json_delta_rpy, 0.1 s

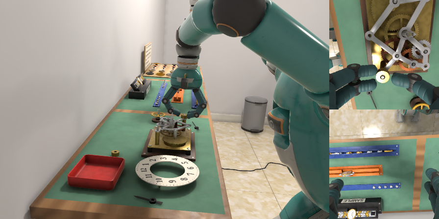R 416 -338 213, 0 0 -100, 0 100 0, 126, tips 0 -75 146, 12 74 147, -12 74 147. L 441 35 69, 0 -1 -100, 99 -12 0, 19, tips 0 19 129, 12 -18 131, -12 -18 130. Base. Camera 446 903 355, 6 -95 -30, -100 -8 5

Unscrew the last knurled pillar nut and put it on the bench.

{"left": {"position": {"x": -0.1, "y": -0.1, "z": -0.5}, "rotation": {"roll": -0.1, "pitch": 0.0, "yaw": -12.0}}}
